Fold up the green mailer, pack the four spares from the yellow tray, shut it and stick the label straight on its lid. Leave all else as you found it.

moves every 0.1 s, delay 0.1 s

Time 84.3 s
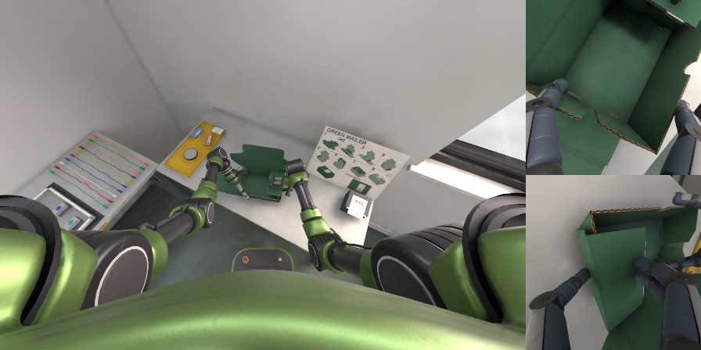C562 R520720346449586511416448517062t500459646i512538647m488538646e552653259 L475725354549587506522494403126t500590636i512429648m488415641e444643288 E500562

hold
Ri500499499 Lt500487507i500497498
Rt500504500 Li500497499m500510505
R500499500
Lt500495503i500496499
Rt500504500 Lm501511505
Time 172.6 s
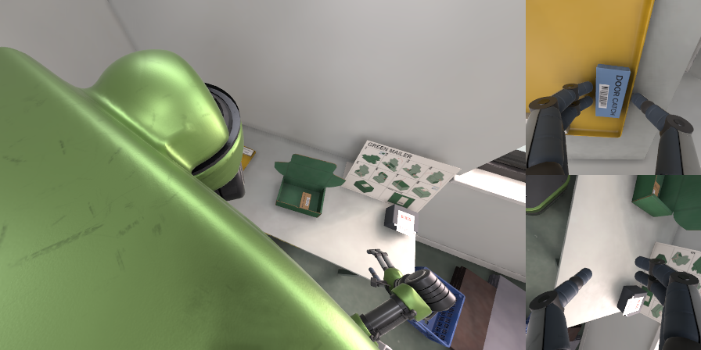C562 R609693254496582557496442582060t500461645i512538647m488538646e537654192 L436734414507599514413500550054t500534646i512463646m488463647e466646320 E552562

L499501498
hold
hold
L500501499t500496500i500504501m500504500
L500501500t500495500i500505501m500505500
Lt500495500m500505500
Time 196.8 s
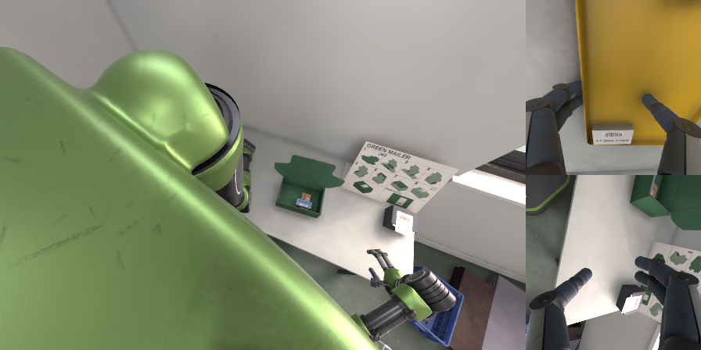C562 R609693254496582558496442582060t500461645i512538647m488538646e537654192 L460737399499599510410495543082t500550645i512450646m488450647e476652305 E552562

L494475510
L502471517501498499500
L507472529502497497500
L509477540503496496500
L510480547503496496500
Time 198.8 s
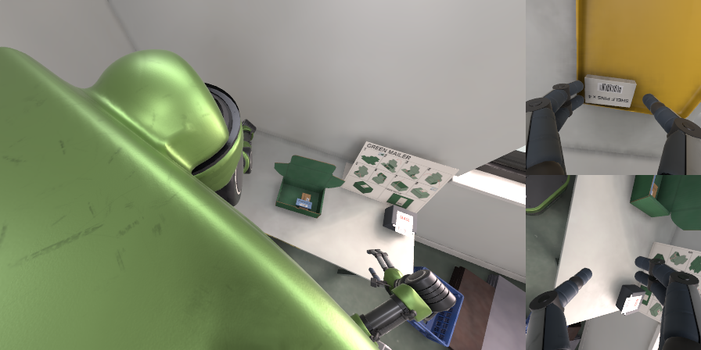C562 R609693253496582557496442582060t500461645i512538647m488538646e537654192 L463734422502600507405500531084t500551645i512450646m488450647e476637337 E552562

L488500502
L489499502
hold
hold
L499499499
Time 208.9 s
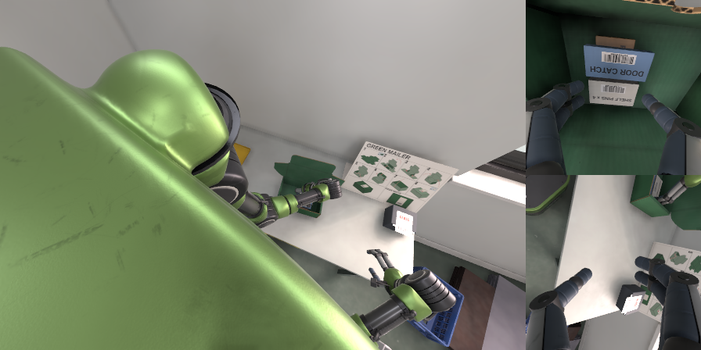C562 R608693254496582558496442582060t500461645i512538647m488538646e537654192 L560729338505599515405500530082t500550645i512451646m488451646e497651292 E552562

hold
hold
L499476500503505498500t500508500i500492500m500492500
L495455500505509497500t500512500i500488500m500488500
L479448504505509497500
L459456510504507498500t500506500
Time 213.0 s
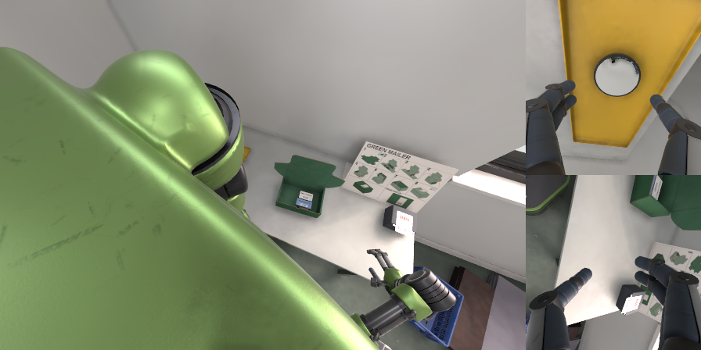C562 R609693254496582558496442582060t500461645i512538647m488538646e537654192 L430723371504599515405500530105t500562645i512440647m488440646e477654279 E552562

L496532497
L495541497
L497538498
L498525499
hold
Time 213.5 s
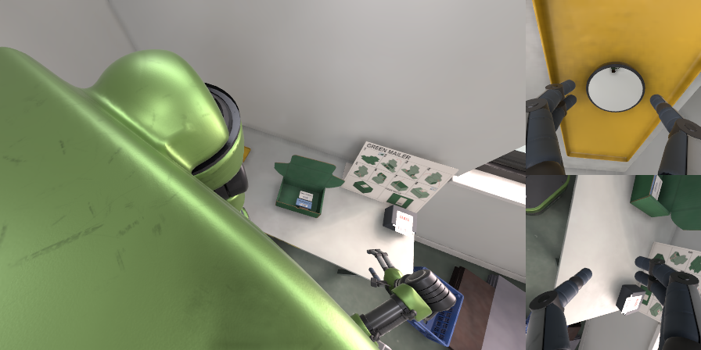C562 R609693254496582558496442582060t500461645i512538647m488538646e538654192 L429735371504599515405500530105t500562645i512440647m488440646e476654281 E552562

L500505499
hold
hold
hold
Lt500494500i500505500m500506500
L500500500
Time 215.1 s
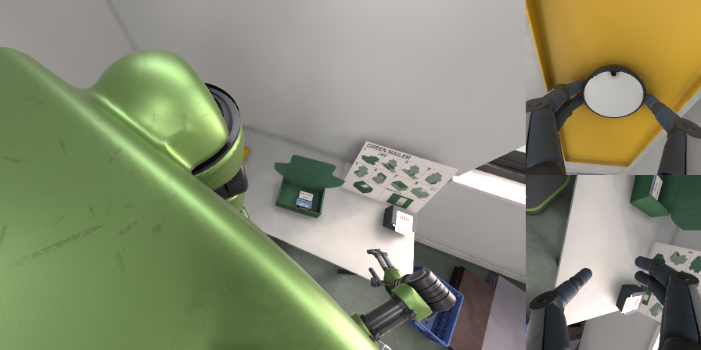C562 R609693254496582558496442582060t500461645i512538647m488538646e537654192 L429736371504599515405500530085t500552645i512451646m488450647e476654282 E552562

L522460492500499500500t500488500i500508500m500508500
L540461487499499501500m500509500
L554466482499498501500t500491500
L562471480499498502500
L565473479499498502500
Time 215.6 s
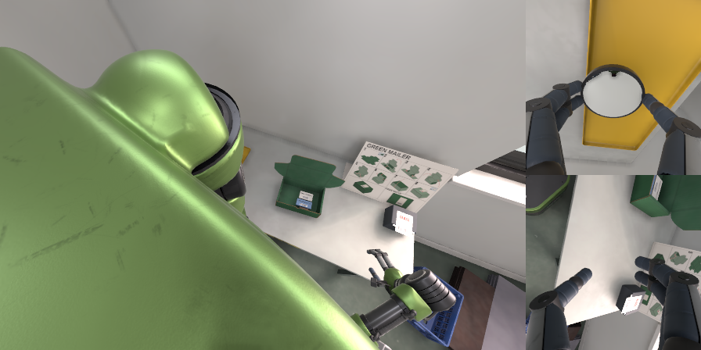C562 R609693254496582558496442582060t500461645i512538647m488538646e537654192 L442723367503599514404499529082t500550646i512451646m488450647e478654273 E552562

L566475480
L565475480498499501500
L565476479498499501500
L566477479
L567479479499499500500
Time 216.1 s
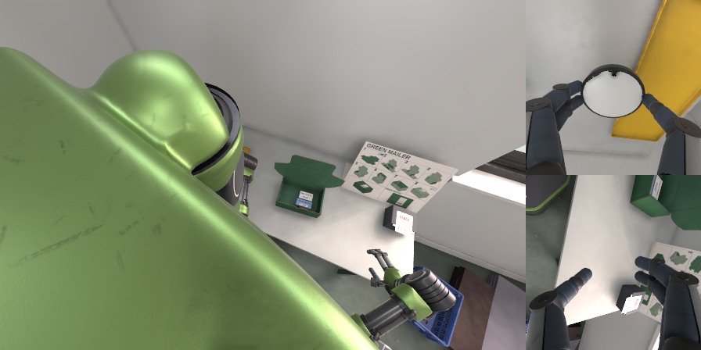C562 R609693254496582558496442582060t500461645i512538647m488538646e537654193 L467713360500599513404496527082t500550646i512451646m488450647e474652263 E552562

L568482479
L569485479499500498500
L570489479500501497500
L570492479500502496500
L570497478500503495500
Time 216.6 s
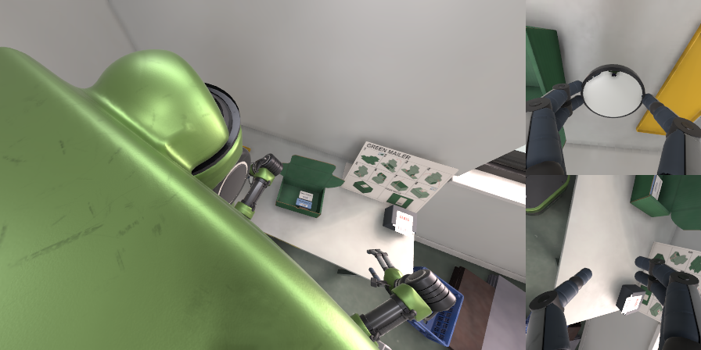C562 R609693254496582558496442582060t500461645i512538647m488538646e537654193 L494707352500599513404497527082t500550646i512451646m488450647e466652266 E552562

L570500478501504494500
L570502479501504493500
L570504478501505493500
L571505479501505493500
L571505478501505493500
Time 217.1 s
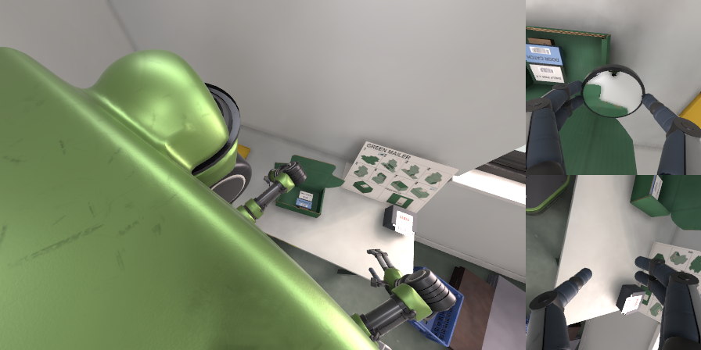C562 R609693254496582558496442582060t500461645i512538647m488538646e537654192 L521707344508599515405503531082t500550646i512451646m488450647e466654275 E552562

L571505479502504493500
L571505479502504493500
L570506478502504493500
L566506478502504494500
L548505483
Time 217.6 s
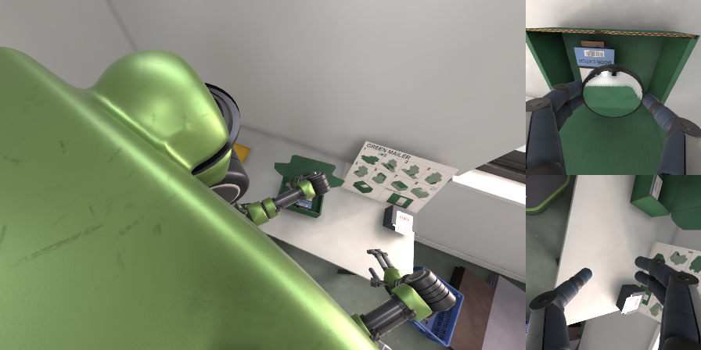C562 R609693254496582558496442582060t500461645i512538647m488538646e537654192 L548710336517597517408509537082t500550646i512451646m488450647e476654283 E552562

L527502489501502497500
L510501495
hold
hold
L499499500
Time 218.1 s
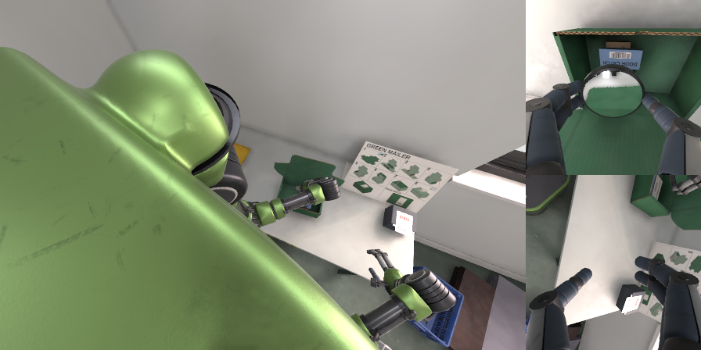C562 R608693254496582558496442582060t500461645i512538647m488538646e537654192 L558711333520596518409512539082t500550646i512451646m488450647e482654286 E552562

hold
hold
L500514500498497504500
L500530500497495508500
L500542500497493511500
L500545500497492512500
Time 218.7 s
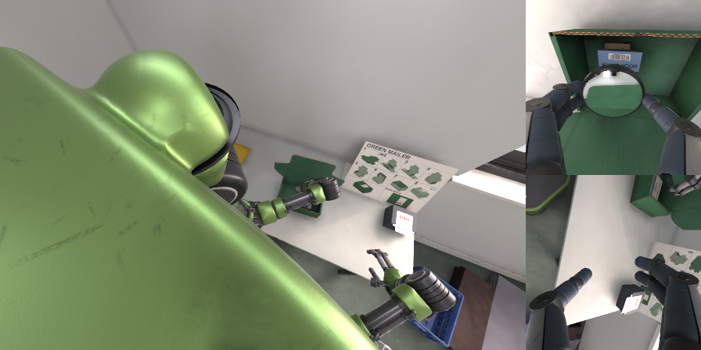C562 R609693254496582558496442582060t500461645i512538647m488538646e537654193 L558714333517597517408510537082t500550646i512451646m488450647e484654287 E552562

L500540499498494509500
L499532499
L499520499
L498510499
hold
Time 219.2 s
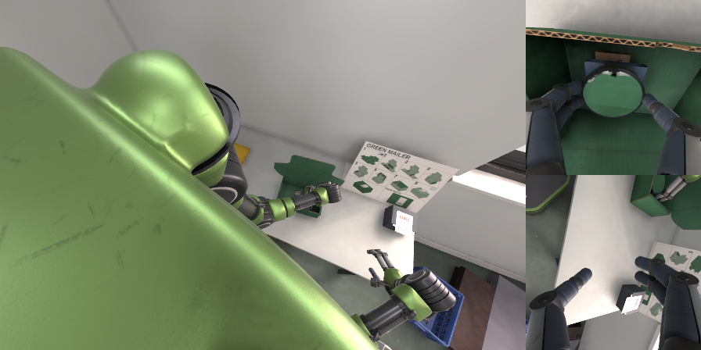C562 R608693254496582558496442582060t500461645i512538647m488538646e537654192 L558729333505599515405500530082t500550646i512451646m488450647e493652290 E552562

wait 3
Lt500495500i500504500m500504500
Lt500499500i500500501m500500501
L499499500t500501500i500498500m500498500
Lt500503500i500497500m500497500
Lt500504500i500497500m500497500
L500497500t500507500i500495500m500495500
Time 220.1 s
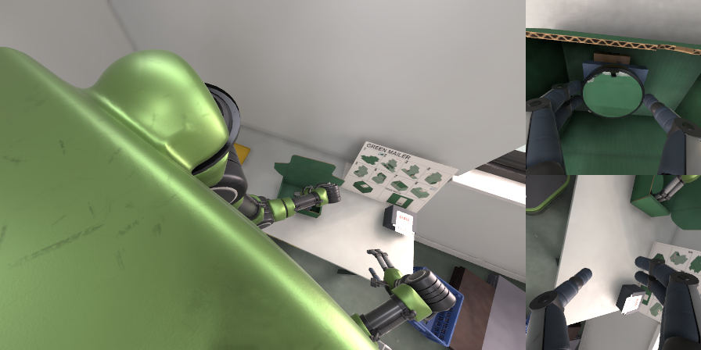C562 R608693254496582558496442582060t500461645i512538647m488538646e537654192 L558730333505599515405500530086t500551645i512448647m488448647e494652290 E552562

L500490500t500505500
L500483500
L499484499
hold
hold
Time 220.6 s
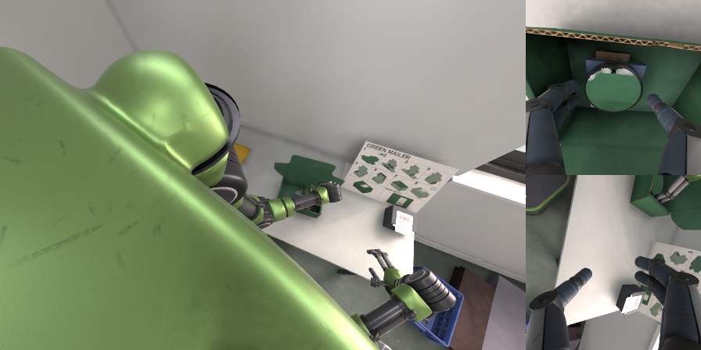C562 R608693254496582558496442582060t500461645i512538647m488538646e537654192 L558726333505599515405500530096t500557646i512444647m488444647e493652290 E552562

hold
L499499500
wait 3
L498484500501503495500t500492500i500508500m500508500
L498470498501506491500t500488500i500512500m500511500
L494461491501508487500t500488500i500512500m500511500
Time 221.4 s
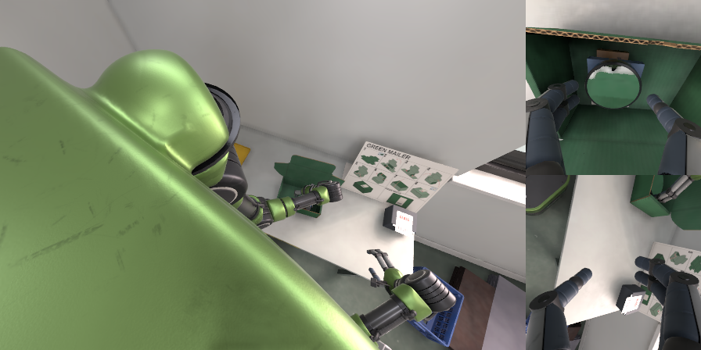C562 R608693254496582558496442582060t500461645i512538647m488538646e537654192 L558725333506599515405501531094t500556646i512445647m488445647e492653289 E552562

L491460482501508486500t500490500i500510500m500511500
L487466470501508487500t500493500i500505500m500505500
L486472464501507489500t500497500m500502500
L489482471501505492500t500495500i500504500m500504500
L493490482t500487498i500511499m500510499
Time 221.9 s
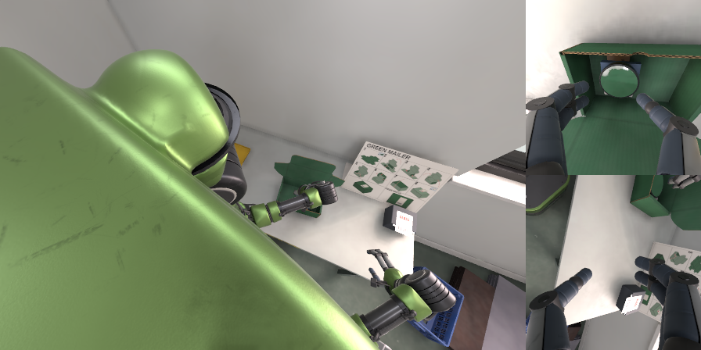C562 R608693254496582558496442582060t500461645i512538647m488538646e537654192 L556711326523596515410516540067t500542646i512458647m488458647e476654283 E552562

Lt500497500i500502500m500502500
Lt500503500i500499500
hold
Li500497500
hold
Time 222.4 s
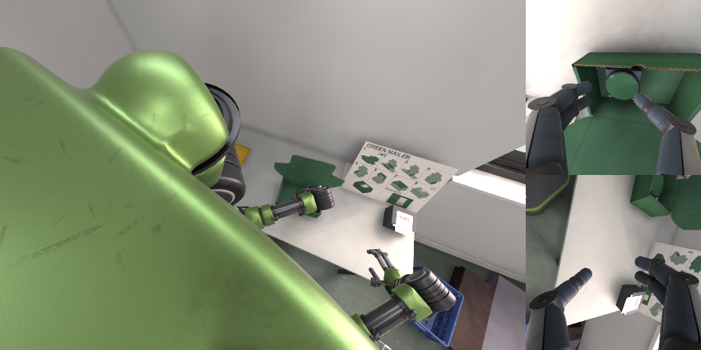C562 R609693254496582558496442582060t500461645i512538647m488538646e537654192 L554708321528595515412519543061t500539645i512461646m488461647e471654282 E552562

hold
hold
L499500499
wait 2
R499497500 L499497499
R499490500e500491500 L499491500e500491500
R499482500e500482500 L499482500e500482500
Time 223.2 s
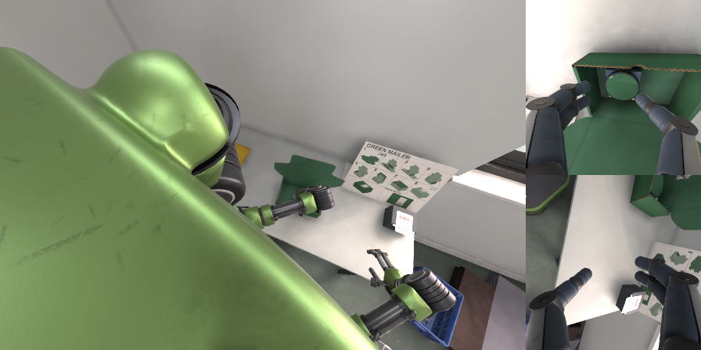C562 R608693254496582558496442582060t500461645i512538647m488538646e537654192 L554708321528595515412519543063t500541645i512460646m488460647e471654282 E552562

R499476500e500475500 L499476500e500475500
R499477499e500475500 L499477499e500475500
R499483499e500482500 L499483499e500482500
R499491499
hold
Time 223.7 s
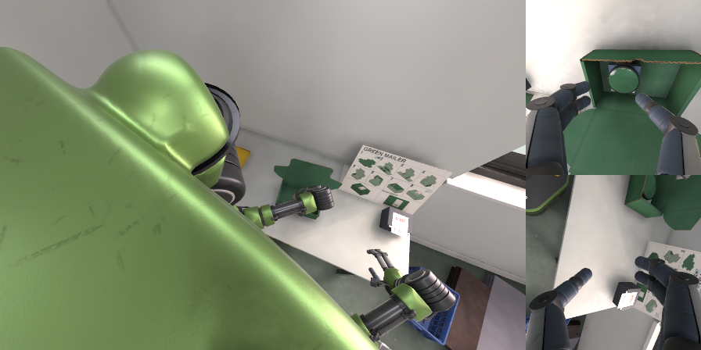C562 R609693254496582558496442582060t500461645i512538647m488538646e537655193 L554709321528595515412519543063t500541645i512460646m488460647e471655282 E552562

L499499500
hold
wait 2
B500499502
B500498509
B501495521
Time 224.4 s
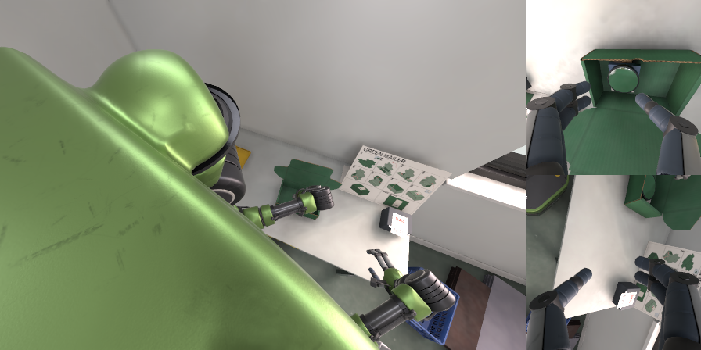C562 R609694254496582558496442582060t500461645i512538647m488538646e537654192 L554709321528595515412519543063t500541645i512460646m488460647e471654282 E552562

B502491536
B503487549
B504485560
B505483568
B505481574
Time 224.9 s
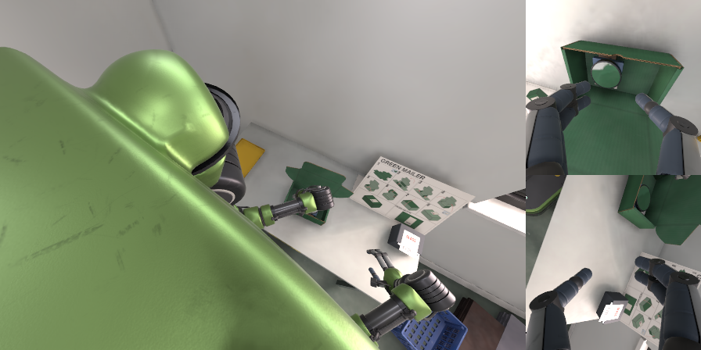C562 R609694254496582558496442582060t500461645i512538647m488538646e536654192 L554709321528595515412519543063t500541645i512460646m488460647e472654283 E552562

B505481577
B505481577
B505482575
B504482571
B504484564
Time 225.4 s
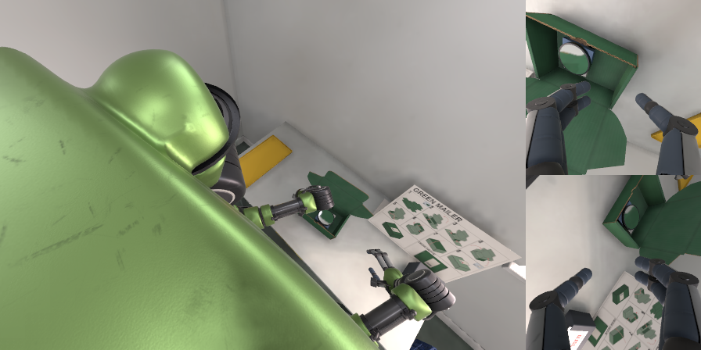C562 R609694254496582558496442582060t500461645i512538647m488538646e535654192 L554709321528595515412519543063t500541645i512460646m488460647e472654283 E552562

B503487554
B503490541
B502493528
B501496514
hold
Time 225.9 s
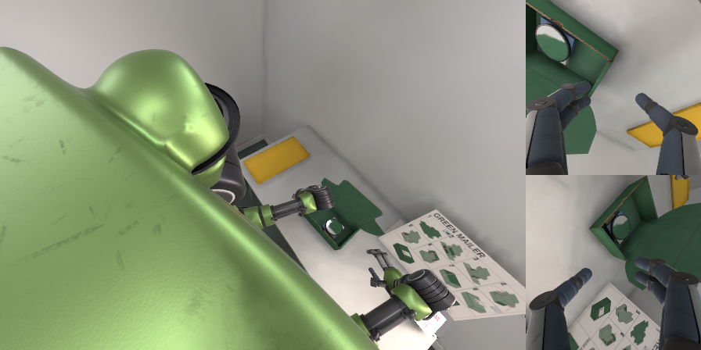C562 R608694254496582558496442582060t500461645i512538647m488538646e536654193 L554709321528595515412519543063t500541645i512460646m488460647e471654282 E552562

hold
B500500500
E489500
E464500
E430500
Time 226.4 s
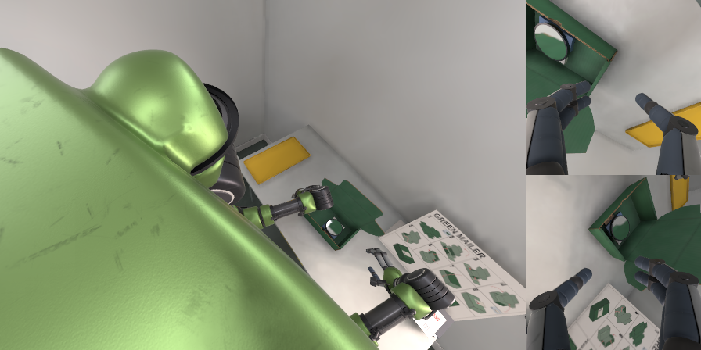C562 R608693256495582557494442581060t500461645i512538647m488538646e538654193 L552709322527595515411519541063t500541645i512460646m488460647e470654281 E551562

E397500
E373500
E364500
E370500
E391500
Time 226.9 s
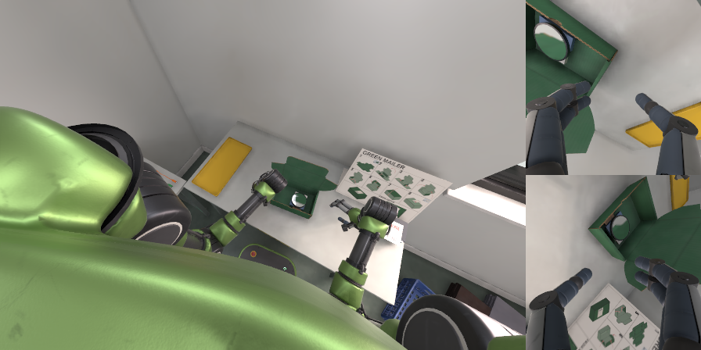C562 R579694310465582546451442566060t500461645i512538647m488538646e553654219 L496709336515595528403519487063t500541645i512460646m488460647e448654258 E519562

E425500
hold
hold
hold
hold
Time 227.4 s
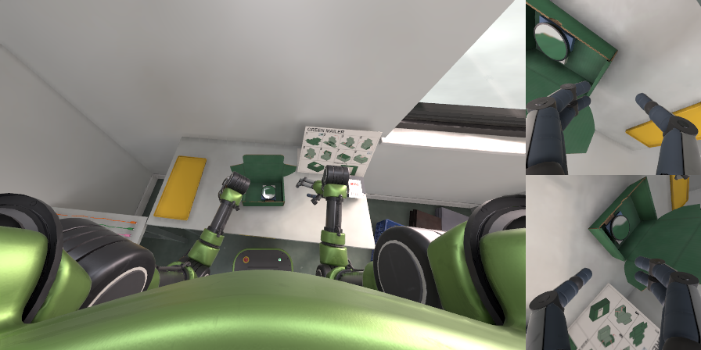C562 R549694331452582532433442547060t500461645i512538647m488538646e554654237 L463709330505595531412519456063t500541645i512460646m488460647e443654240 E500562

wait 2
R500499500501499500500t500499500i500501500m500501500 L500499501500501500500
R498497507503493499500t500498500i500502500m500502500 L498494507502507498500
R497495515507486498500 L497488516503514496500
R496493522509480497500 L495483522505520495500
R496492525511478496500 L495481526505523494500
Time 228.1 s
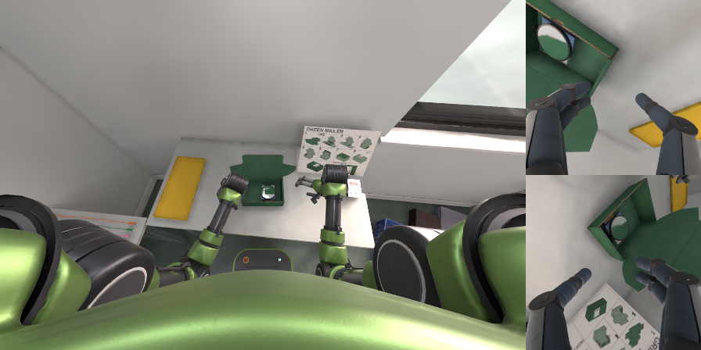C562 R549693333451581532430442541063t500459645i512539647m488539646e554654239 L462708331508595532410521461063t500541645i512460646m488460647e443654240 E500562

R495491526511477496500 L494481527506524494500
R495491527511477496500 L494480527506524494500
R495491527511477497500 L495480528506524494500
R495491528512477497500 L495480528506524495500
R494490528512477497500 L495480529506524495500
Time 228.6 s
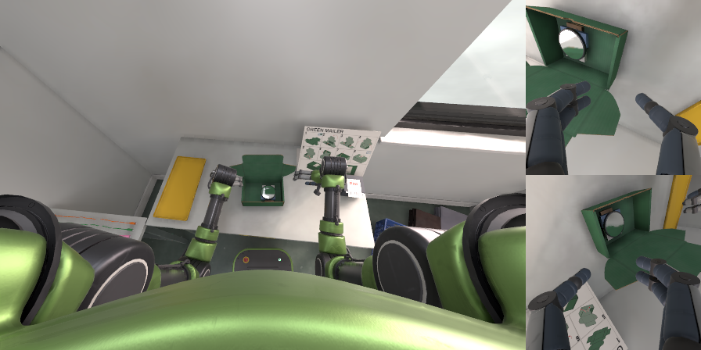C562 R547690344446579527419442509063t500459645i512540647m488540646e555654246 L460700342526591532405530492063t500541645i512460646m488460647e444654241 E500562

R494490529512477496500 L496480529506524494500
R494490529512477496500 L496480530506524494500
R494490529511477496500 L496480529506524494500
R494491528511477497500 L495480529506524494500
R494491526511477497500 L495480527506524494500
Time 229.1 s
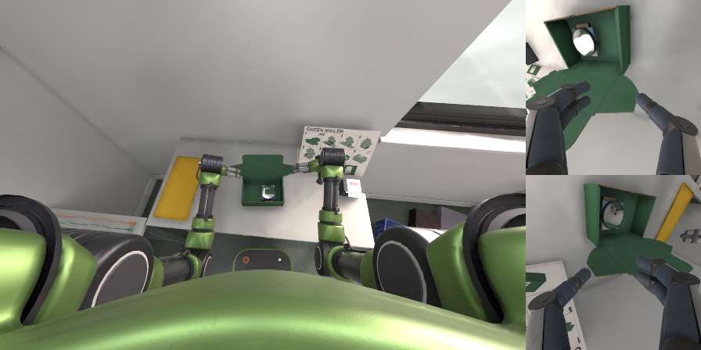C562 R544686355441578521419446475063t500459645i512540647m488540646e556654255 L459693353543586527411537525063t500541645i512460646m488460647e445654249 E500562

R495492524512477496500 L494481526506524494500
R495495522512478494500 L494482525507523496500
R491503518512483490500 L499491521508519502500
R486512513512488485500 L506503515509514509500
R481521506512495481500 L514516508509507515500
